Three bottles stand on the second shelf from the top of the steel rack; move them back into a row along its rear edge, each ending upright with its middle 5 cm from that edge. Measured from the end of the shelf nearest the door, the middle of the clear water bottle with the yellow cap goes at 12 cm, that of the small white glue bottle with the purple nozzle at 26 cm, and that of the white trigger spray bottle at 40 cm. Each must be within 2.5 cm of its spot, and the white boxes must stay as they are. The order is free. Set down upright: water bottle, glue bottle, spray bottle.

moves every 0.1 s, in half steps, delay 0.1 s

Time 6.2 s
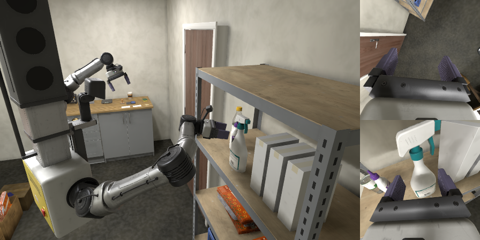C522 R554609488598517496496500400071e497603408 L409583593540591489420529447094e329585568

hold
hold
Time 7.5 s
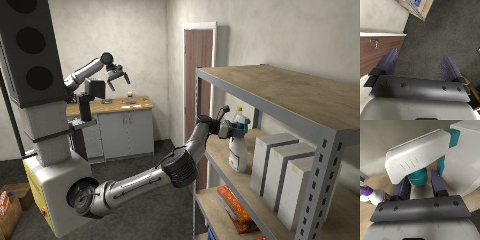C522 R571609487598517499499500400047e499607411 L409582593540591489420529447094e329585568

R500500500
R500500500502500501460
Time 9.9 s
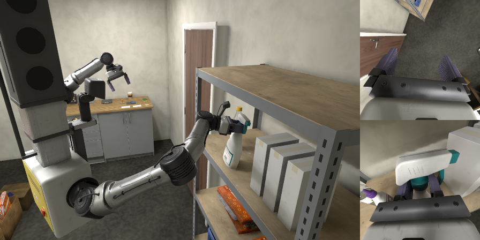C522 R571604488599517498498500400035e498605412 L409583593540591489420529447094e329585568

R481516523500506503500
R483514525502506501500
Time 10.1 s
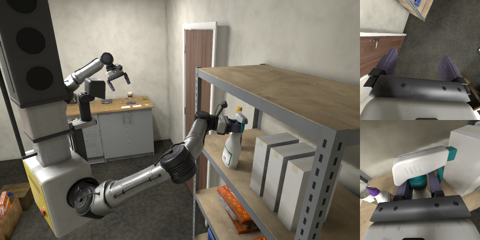C522 R569605490599517497497500400041e498605414 L409583593540591489420529447094e329585568

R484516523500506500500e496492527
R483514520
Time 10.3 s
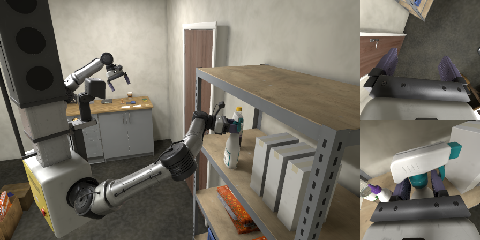C522 R567606493598517495495500400047e498604417 L409582593540591489420529447094e329585568

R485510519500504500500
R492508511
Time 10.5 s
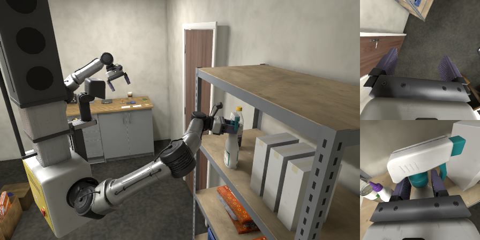C522 R565608495598516493493500400047e497603420 L409583593540591489420529447094e329585568

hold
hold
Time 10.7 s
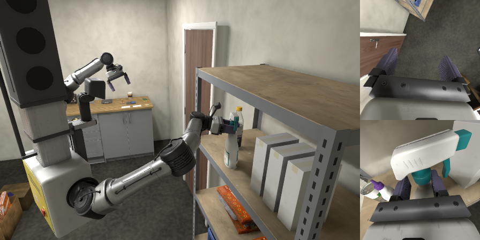C522 R564609497598516492492501400047e497603421 L409583593540591489420529447094e329585568

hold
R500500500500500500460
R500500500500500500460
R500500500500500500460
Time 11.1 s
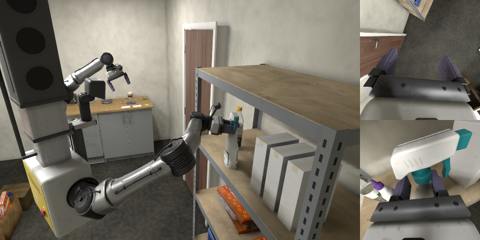C522 R564609497598517492492500400047e497603421 L409583593540591489420529447094e329585568

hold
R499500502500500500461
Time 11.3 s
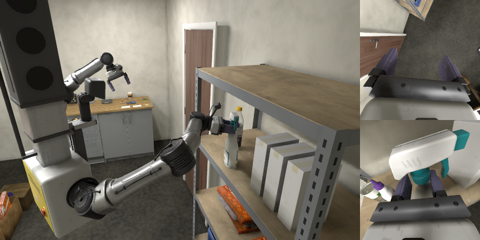C522 R564609497598517492492500400039e497603421 L409583593540591489420529447094e329585568

hold
hold
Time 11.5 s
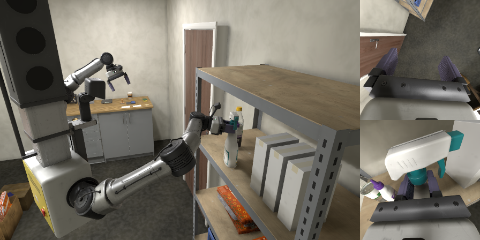C522 R564609497598517492492500400032e497603421 L409583593540591489420529447094e329585568

hold
R500498500
R500490500
R500480500
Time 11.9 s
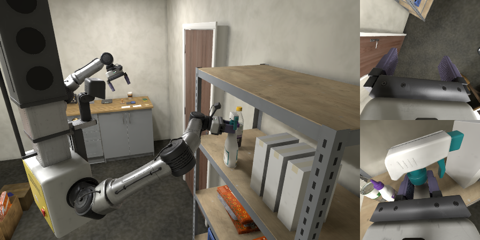C522 R564609497598517492492500400032e497603421 L409583593540591489420529447094e329585568

R500466500
R500464500
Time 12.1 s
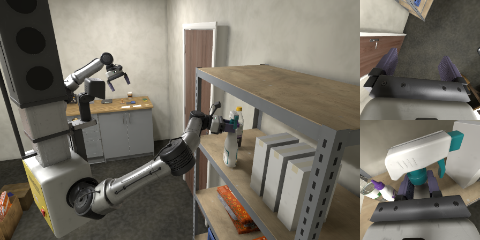C522 R564607497598517492492500400032e497603421 L409583593540591489420529447094e329585568

R500476500
hold
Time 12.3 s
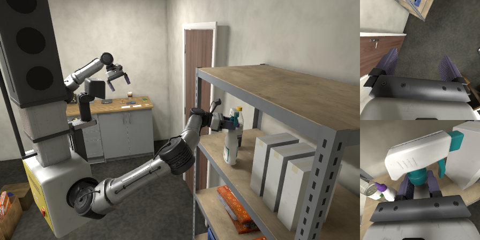C522 R564604497598517492492500400032e497602422 L409583593540591489420529447094e329585568

hold
R500496500
R492496501
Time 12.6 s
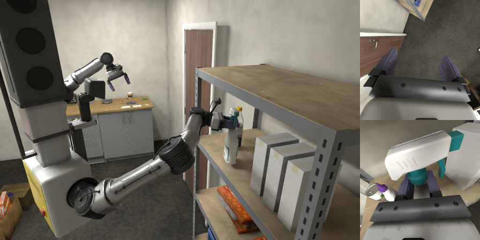C522 R564603497598517492492500400032e497602422 L409583593540591489420529447094e329585568

R480496503
R467496506
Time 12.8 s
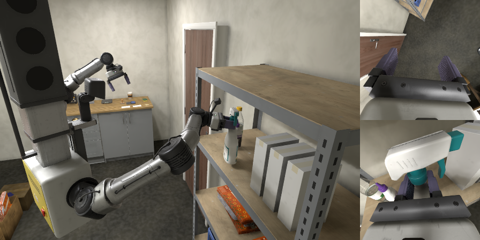C522 R563603497598517492492500400032e496602422 L409583593540591489420529447094e329585568

R457496509
R454496509e489484502
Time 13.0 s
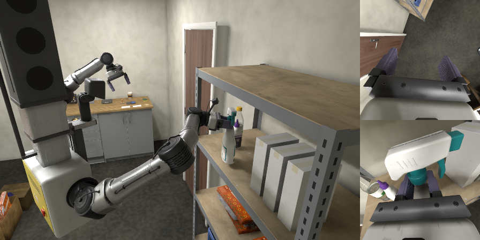C522 R560603497598517492492500400032e496601421 L409583593540591489420529447094e329585568

R457496509
R463496508
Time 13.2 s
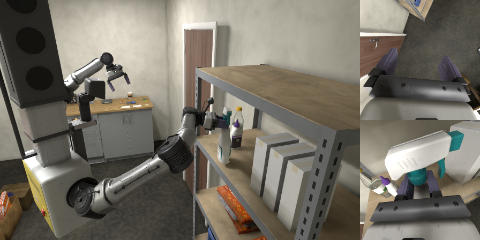C522 R555603498598517492492500400032e495599421 L409583593540591489420529447094e329585568

R467498509
R477498506
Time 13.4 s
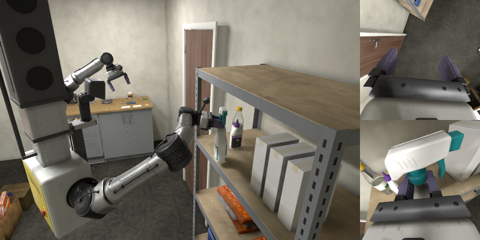C522 R550603499598517492492500400032e494598422 L409583593540591489420529447094e329585568

R489496502
hold
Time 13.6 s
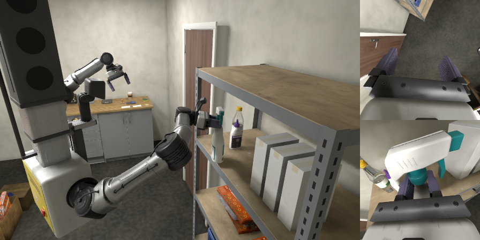C522 R547604500598517492492500400032e494598422 L409583593540591489420529447094e329585568

hold
hold
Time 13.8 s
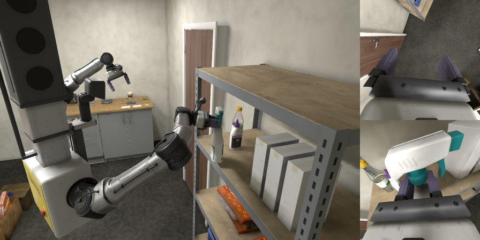C522 R547603500598517492492500400032e494598422 L409583593540591489420529447094e329585568

B502499500
B510494500
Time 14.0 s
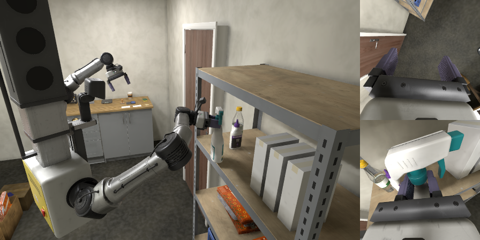C522 R547603500598517492492500400032e494598422 L409583593540591489420529447094e329585568

B522487500
B535481501
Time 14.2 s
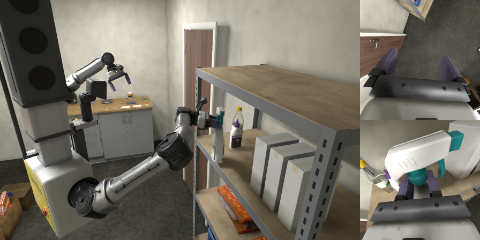C522 R550604500598517492492500400032e495598422 L412583594540591489420529447094e331585569

B544476501
B550471501
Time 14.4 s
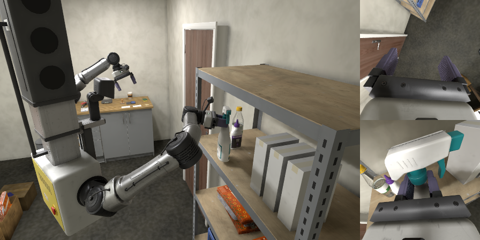C522 R559604503598517492492500400032e503598425 L421583597540591490420529447094e338585571

B554469501
B555469501
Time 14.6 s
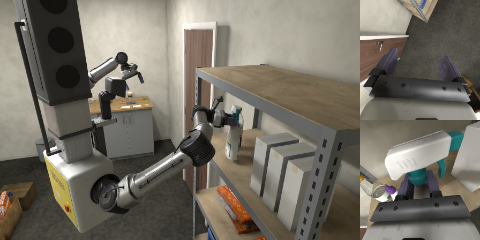C522 R571604507598517492492500400032e515598428 L433583600540591489420529447094e350585574

B553469501
B548472501
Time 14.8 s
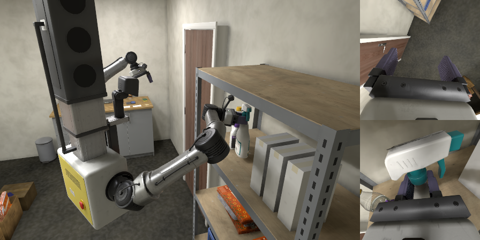C522 R584603511598517493492500400032e528598432 L446582604540591490420529447094e363585578

B541477501
B532482500
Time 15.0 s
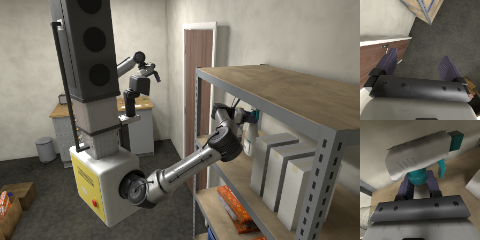C522 R596603514598517493493500400032e540598436 L457583607540591490421529447094e375585581

B520488500
B509495500
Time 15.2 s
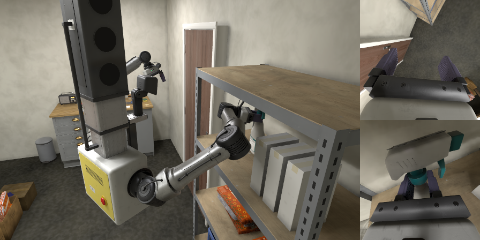C522 R603603517598517493493500400032e548598438 L464582609540591490421529447094e383585583

hold
hold
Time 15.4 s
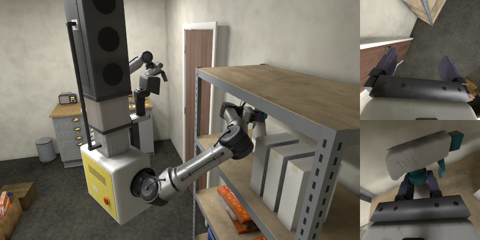C522 R604603517598517493493500400032e551598439 L466583610540591490421529447094e385585584

hold
hold
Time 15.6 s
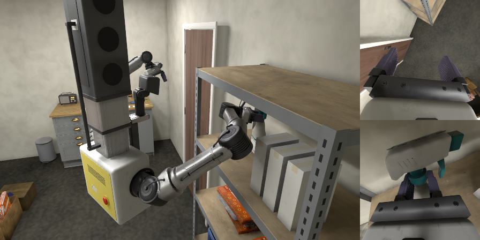C522 R603603517598517493493500400032e551598439 L465583609540591490421529447094e385585584

hold
hold
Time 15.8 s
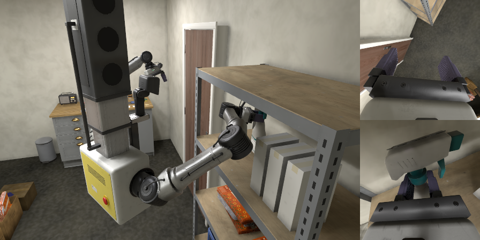C522 R603603517598517493493500400032e551598439 L465583609540591490421529447094e385585584

R517496497500506500500
R535496495500512500500
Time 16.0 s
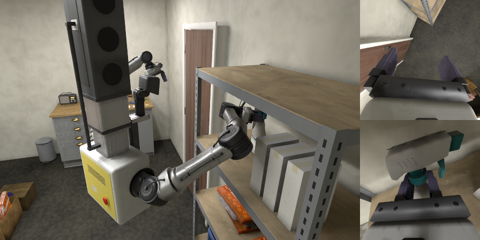C522 R604603517598517492492500400032e551598439 L465583609540591490421529447094e385585584

R553496491501518498500
R564496486501520498500
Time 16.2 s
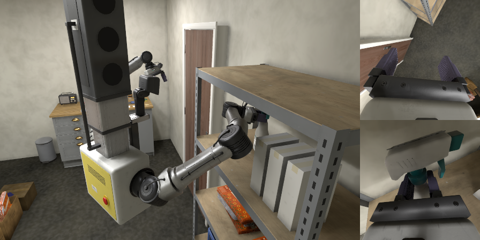C522 R609603516598517487487500401032e551598441 L465583610540591490421529447094e385585584

R573496483498524499500
R582496482498528499500
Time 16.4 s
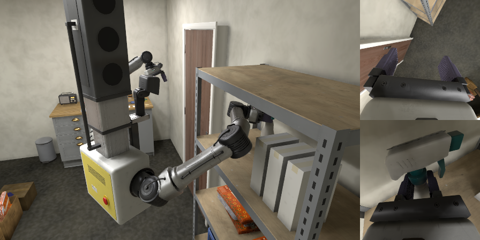C522 R616603514596517479479501402032e552600444 L465583610540591490421529447094e385585584

R580496484500526500500
R575496484501524498500
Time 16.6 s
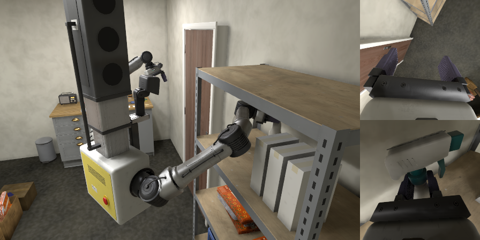C522 R625603513593517469468500405032e552602449 L465583610540591490421529447094e385585584

R568498484501518498500
R560498484500514500500
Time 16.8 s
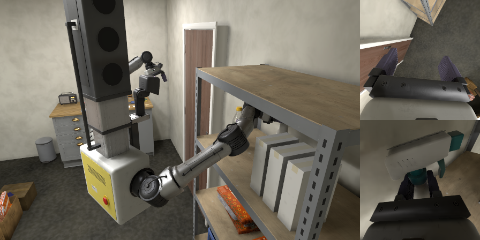C522 R633603511591517461460501408032e553604456 L465583610540591490421529447094e385585584

R552500483500508500500
R543504484
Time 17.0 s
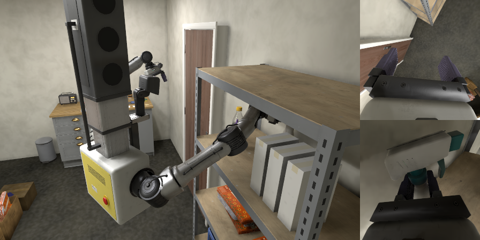C522 R639604509589517457456501410032e553607461 L465583610540591490421529447094e385585584

R533512489
R520516492
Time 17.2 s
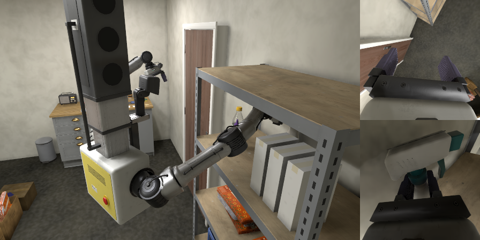C522 R643605507588517456456501410032e554609463 L465583610540591490421529447094e385585584

R510516497
R504510498
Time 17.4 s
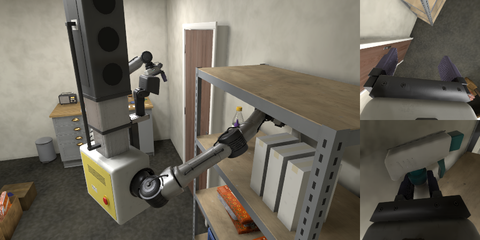C522 R645607506589517457456501410032e554611463 L465583610540591490421529447094e385585584

R502504501
hold
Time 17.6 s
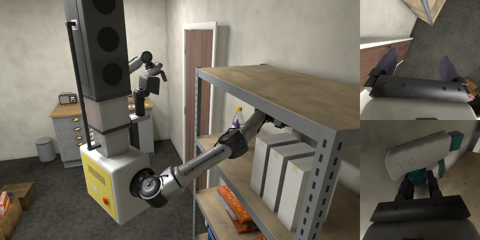C522 R645609506589517457456501410032e555611462 L465583610540591490421529447094e385585584

R500498500
hold
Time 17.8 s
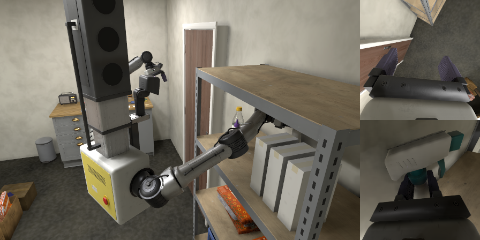C522 R645609507589517457456501410032e555612462 L465583610540591490421529447094e385585584

hold
R500500500500500500515
hold
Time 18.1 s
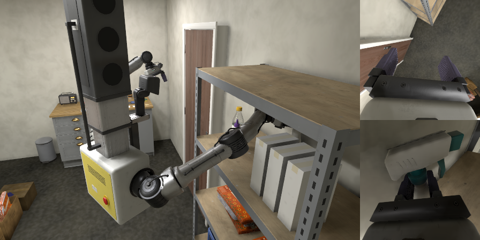C522 R645609506589517457456501410032e555611462 L465583610540591490421529447094e385585584

hold
hold
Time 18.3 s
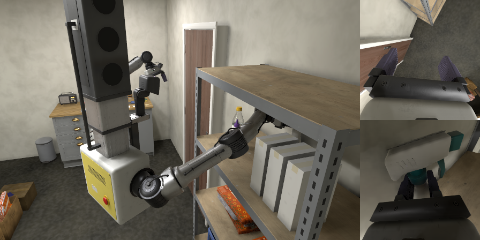C522 R645609507589517457456501410037e555611462 L465583610540591490421529447094e385585584

hold
hold
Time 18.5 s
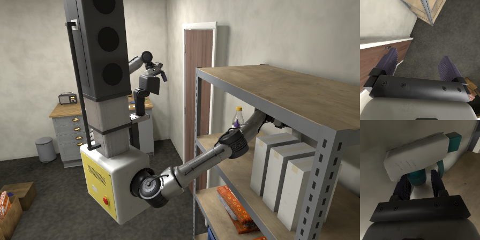C522 R645608507589517457456501410047e555611462 L465583610540591490421529447094e385585584

R497502500
R479500509
R455498522499500502500e491478496
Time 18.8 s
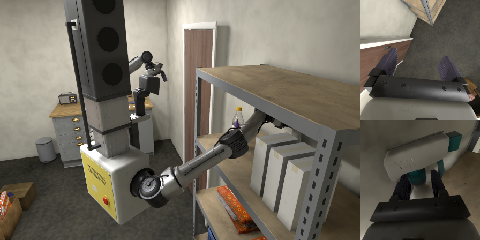C522 R645609507589517457456501410047e555611462 L465583610540591490421529447094e385585584

R432488537499496504500
R417482544499490509500
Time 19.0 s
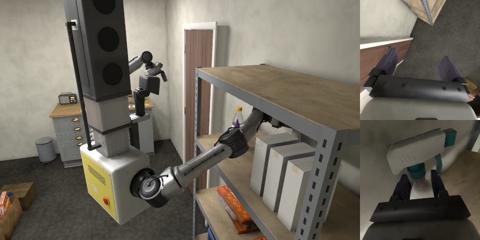C522 R640608509589517457456500410047e554609461 L465583610540591490421529447094e385585584

R411480535500480514500
R412484521500472517500
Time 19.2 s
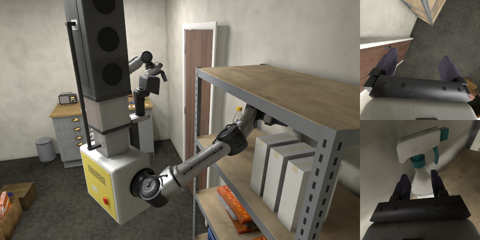C522 R632607513590519460459499409047e552606460 L465583610540591490421529447094e385585584

R409496507500466517500
R403508502500464514500
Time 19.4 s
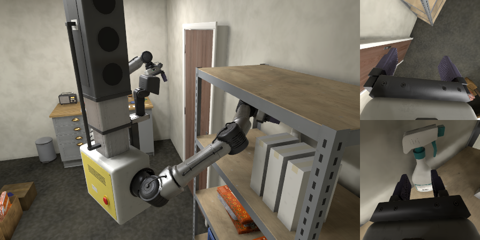C522 R622605516592524469469496405047e552602454 L465583610540591490421529447094e385585584

R398518499499464512500e498486423
R398524499499464512500e498492430
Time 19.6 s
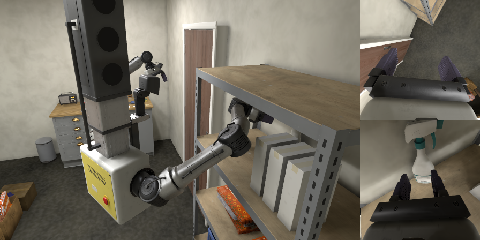C522 R612606516594529481482495402047e552600445 L465583610540591490421529447094e385585584

R401528501499462512500e500500438
R405530506500462510500
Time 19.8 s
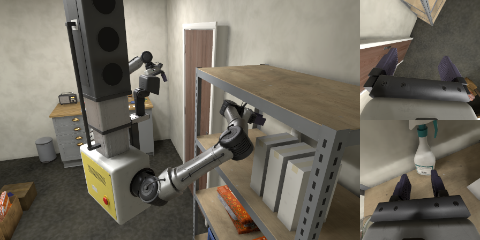C522 R600608516594533494496494400047e551599437 L465583610540591490421529447094e385585584

R410530512501462508500
R417530517501462508500
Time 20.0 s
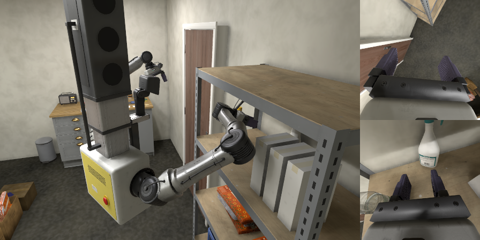C522 R590611516593536507510494401047e552599432 L465583610540591490421529447094e385585584

R424530524501462508500
R432530530503464507500e505508486
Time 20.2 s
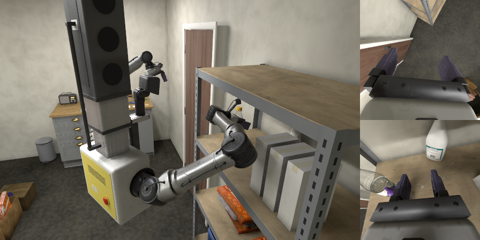C522 R581614518590538520524495403047e552601428 L465583610540591490421529447094e385585584

R444528531503466507500e503508492
R455524532503470507500e505510496
